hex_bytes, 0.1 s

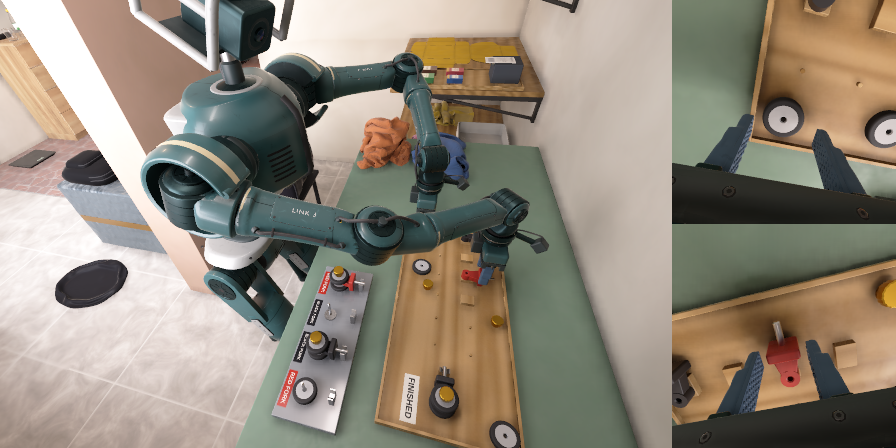R 316 651 496, 0 100 0, -27 0 -96, 45. L 204 642 674, -1 100 0, -27 0 -96, 61. Base. Camera 703, -5 68 73, 100 7 0

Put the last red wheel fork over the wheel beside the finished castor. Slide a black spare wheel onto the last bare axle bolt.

80C7FC82B80080080097A803800877800800800719800800800
